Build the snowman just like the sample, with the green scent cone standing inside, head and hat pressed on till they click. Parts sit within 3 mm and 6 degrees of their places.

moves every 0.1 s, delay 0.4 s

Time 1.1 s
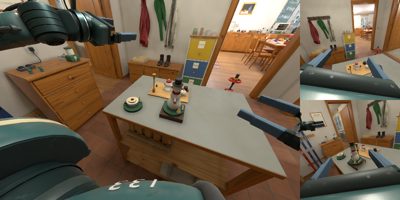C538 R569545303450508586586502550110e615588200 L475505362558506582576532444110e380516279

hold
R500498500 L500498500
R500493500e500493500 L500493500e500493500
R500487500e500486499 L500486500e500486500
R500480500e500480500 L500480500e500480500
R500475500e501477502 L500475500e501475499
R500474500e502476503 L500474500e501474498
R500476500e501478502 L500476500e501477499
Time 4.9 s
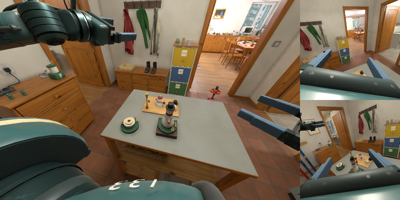C538 R569545303450508586586502550110e615588200 L475505362557506582576532444110e381516279

B506531462
B506528466
B505524471
B504519477
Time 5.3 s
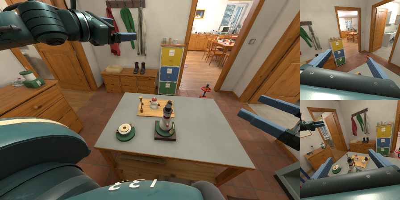C538 R569545303450508586586502550110e615588200 L475505362557506582576532444110e381516278

B502514483
B501508490
hold
hold
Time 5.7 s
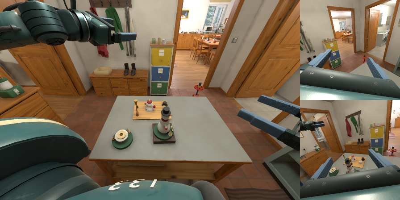C538 R569545303450508586586502550110e615588200 L475505362558506582576532444110e381516278

L500501500500500500460
L497509504499501500460
L492518508498502499460
L487530513497502499460
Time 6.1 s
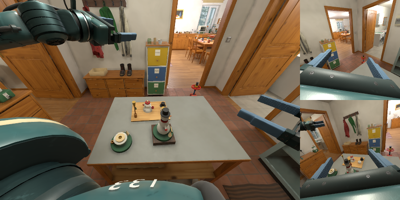C538 R569545303450508586586502550110e615588200 L475505362558506582576532444110e381516278

L484539517496503499460
L482544519496504499460
L481545519496504499466
L482545519495504499500
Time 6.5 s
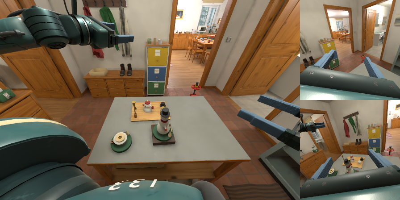C538 R569545303450508586586502550110e615588200 L473508364559507581576531442087e380517278

L482545519495504499500
L482546519495504499500
L482545519495504499500
L481546519495504500500
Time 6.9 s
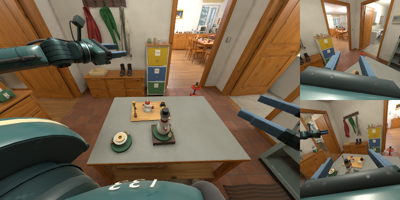C538 R569545303450508586586502550110e615588200 L466526371563510577573526437053e378521276

L481546519495504500500e505505518
L481546519496503500500e506508521
L482545519496503500500e506513522
L485547519495504500500
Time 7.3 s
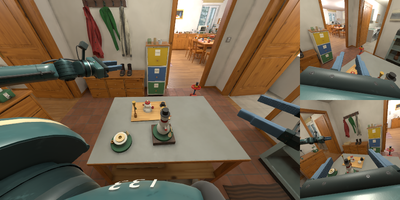C538 R569545303450508586586502550110e615588200 L458545380568514572569520431036e378524280

L488548518494504500500
L492550516494504502500
L497550514494504503500
L502552513493503504500
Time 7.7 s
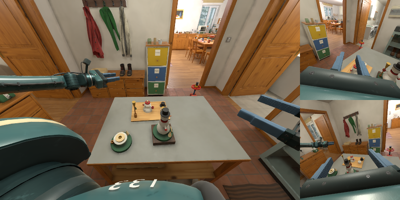C538 R569545303450508586586502550110e615588200 L450565388572518567565516426036e381527288

L507551511493503504500
L513551509493503505500
L517550507492503506500
L520550506492502507500
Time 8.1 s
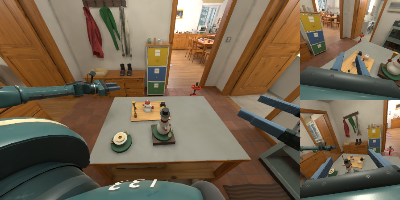C538 R569545303450508586586502550110e615588200 L447586395576525560560510420036e383542297

L521548504493502508500
L523549503493503508500
L522545503493503507500
L518537503494502506500
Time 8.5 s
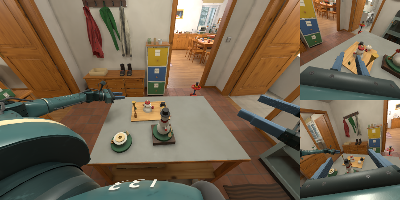C538 R569545303450508586586502550110e615588200 L452608399576537553555505417036e390560303

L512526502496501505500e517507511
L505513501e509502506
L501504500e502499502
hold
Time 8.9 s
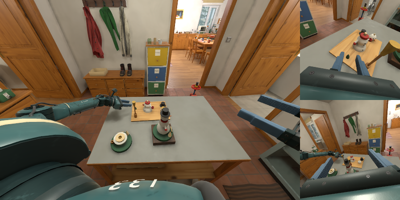C538 R569545303450508586586502550110e615588200 L461628401574550545552501414036e401570310

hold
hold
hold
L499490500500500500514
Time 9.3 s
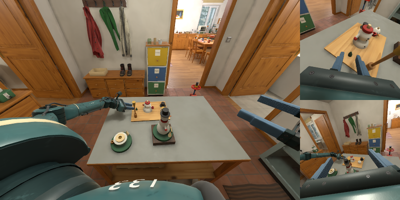C538 R569546303450508586586502550110e615588200 L464636401572555543551500414036e405572314

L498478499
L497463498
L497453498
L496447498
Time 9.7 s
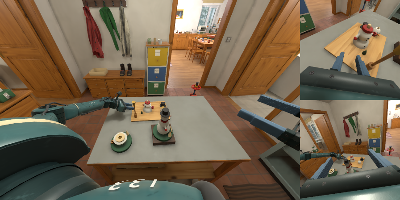C538 R569545303450508586586502550110e615588200 L464635401572555543551500414036e405572314

L496446498
L496448497
L496448498
L494448497
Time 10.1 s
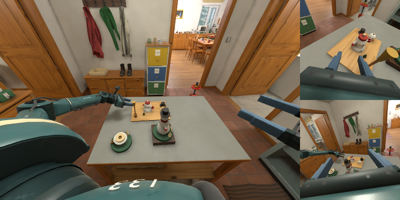C538 R569545303450508586586502550110e615588200 L463621401572555543551500414050e399563312

L491447495
L484453491
L478462488
L476478486
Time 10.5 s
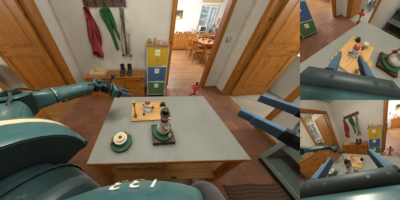C538 R569545303450508586586502550110e615588200 L461599400572555543551500414050e393552309

L480493488
L487500493
hold
hold
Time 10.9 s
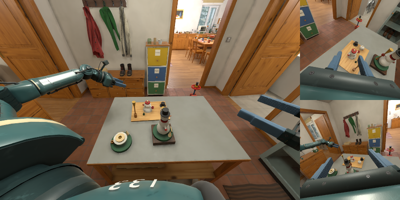C538 R569545303450508586586502550110e615588200 L455579396572555543551500414050e387545303

hold
hold
B500500498
B501498488
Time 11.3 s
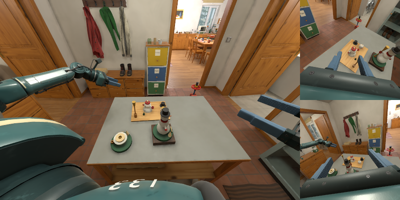C538 R569545303450508586586502550110e615588200 L449577392572554543551500414050e384542298

B504495473
B505492461
B505491461
B503494474
hold
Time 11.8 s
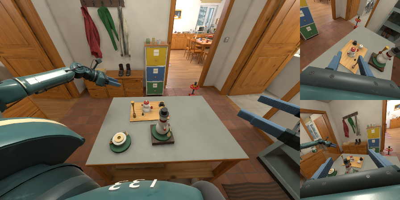C538 R569545303450508586586501550110e616588201 L449577393572554543551500414050e384543297

hold
hold
hold
hold
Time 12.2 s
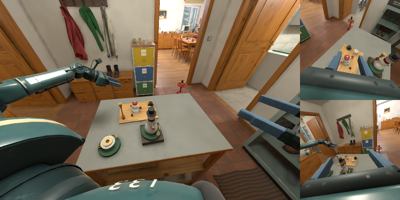C538 R569545303450508586586502550110e615588201 L449577393572555542551500414050e383543298

hold
hold
L497500510500502500486
L494500521500504500500
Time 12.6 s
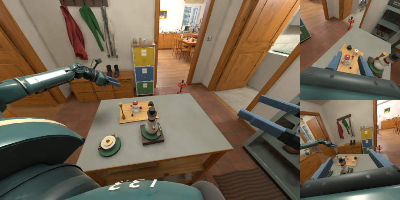C538 R569545303450508586586502550110e615588200 L449577393572555543551500414050e384543298

L492500530500508501500
L492500533500511501500
L495508523499513501500
L500523507499514501500
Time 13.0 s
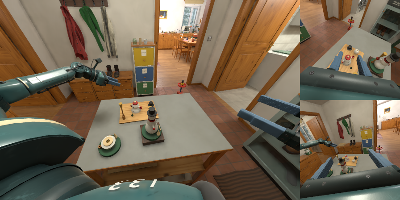C538 R569545303450508586586502550110e615588200 L448577395573555541549500413039e385543300

L502538494500512501500
L503548488500508501500
L504553486500505501500
L504554487500503500500
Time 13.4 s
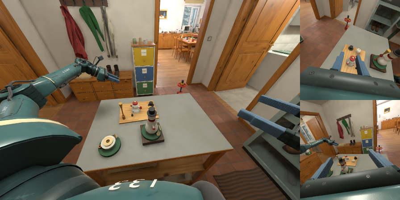C538 R569545303450508586586502550110e615588200 L445580406578556528534500406036e397550314

L504554487500502500500
L504554487500502500500
L504554487500502500500
L504554486499502501500
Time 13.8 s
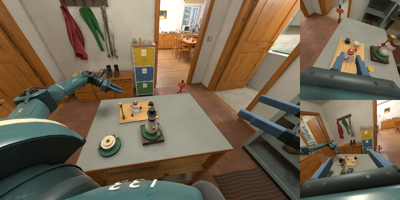C538 R569545303450508586586502550110e615588200 L447600401580556519522500403036e402557317

L504548488500502501500
L503535492
L501522495500501500500
L500509497
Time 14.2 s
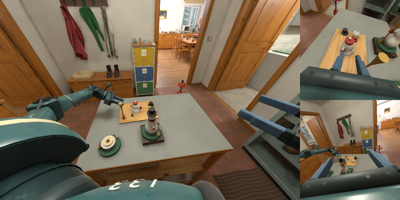C538 R569545303450508586586502550110e615588200 L449623396581556516520500402036e404566316

hold
L500500500
hold
hold
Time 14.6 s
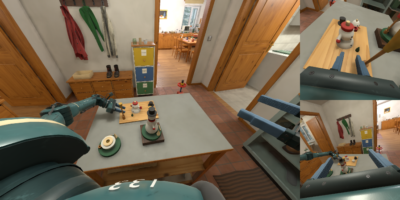C538 R569545303450508586586502550110e615588200 L450637392581556515518500402036e410574316

L493495500500496501500
L484489499500492502500
L474483497499488502500
L470479495499484502500
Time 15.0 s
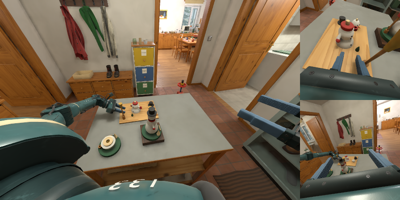C538 R569545303450508586586502550110e615588200 L450637392581557515518500402036e410574316

L472479493499482503500
L479481490499482503500
L487483487499482502500
L494486483499482501500
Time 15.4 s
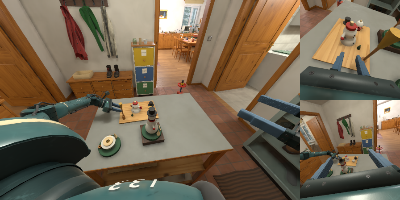C538 R569545303450508586586502550110e615588200 L442631392577559525531500405036e401569311

L503490480499482501500
L509493478499482501500
L515496477499483501500
L518498478499484501500
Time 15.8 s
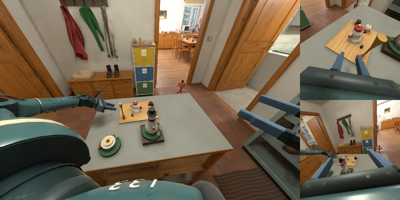C538 R569545303450508586586502550110e615588200 L434624387565562543555500417036e387553300

L522498477499484500500
L527499475500483500500e503493504
L528501476500482500500
L528504479500482500500
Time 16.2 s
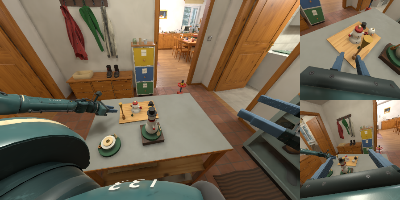C538 R569545303450508586586502550110e615588200 L439621378551564558575500434036e382540295

L525506488501482500500
L522510495501481500500
L520513505502481500500
L517515514503482500500
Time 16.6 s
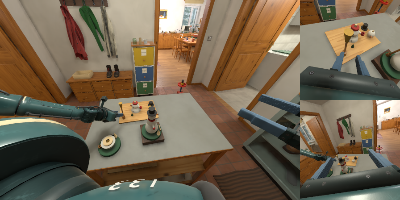C538 R569545303450508586586502550110e615588201 L450621367535564568589500455036e383537296

L514518522504482500500
L512522530504482499500
L510522532504484499500
L507517527504488500500
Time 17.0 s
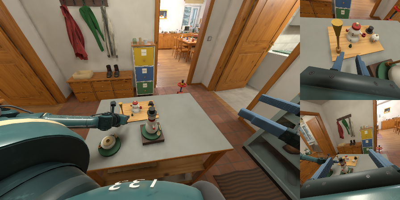C538 R569545303450508586586502550110e615588201 L459625367516563576598500480036e386559297

L504510518503492501500
L501504508
hold
hold
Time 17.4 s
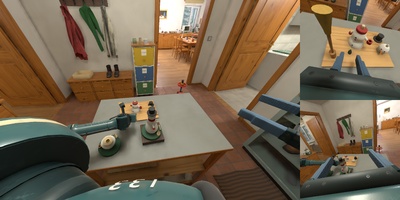C538 R569545303450508586586502550110e615588200 L464634378497559581600499505036e399584298

hold
L499504505
L498508510
L498510512
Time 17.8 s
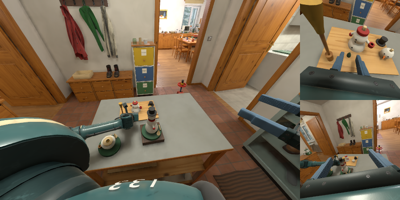C538 R569545303450508586586502550110e615588201 L464636382492557582600500510036e405589300

L499511512
L499510510
L499509508
L499505505
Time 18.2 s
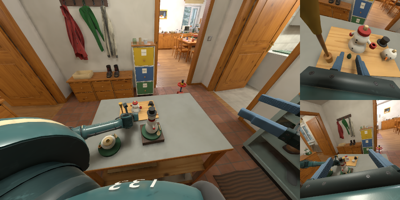C538 R569545303450508586586502550110e615588201 L464638384492557582600500510036e406590300

hold
L500500500
L500500500500500500477
hold
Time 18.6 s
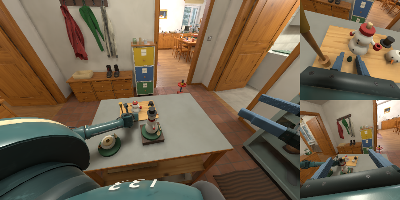C538 R569545303450508586586502550110e615588201 L463642388492557582600500510036e409591301

hold
hold
hold
hold
hold
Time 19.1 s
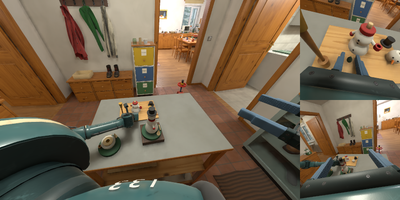C538 R569545303450508586586502550110e615588201 L463642389492557582600500509027e409591301

hold
L500491499
L499481496500501500500
L496474485503506500500
L493473471505511500500
L490476461505514499500
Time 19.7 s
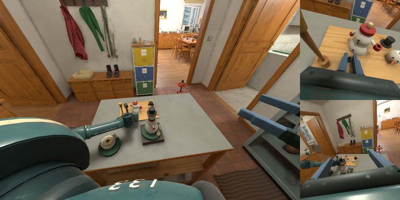C538 R569545303450508586586502550110e615588201 L463642389492557582600500509015e409591301

L488481456505515499500
L487485455504516500500
L485487455502517500500
L483489455500518500500
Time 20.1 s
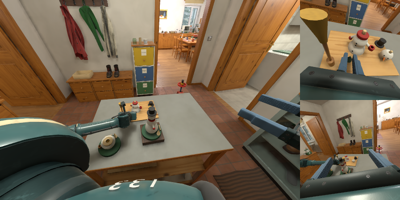C538 R569545303450508586586502550110e615588200 L462633382499554584600500501015e400584299

L482491455499518500500
L481493454498518500500
L479495453497517501500
L479498453497517501500
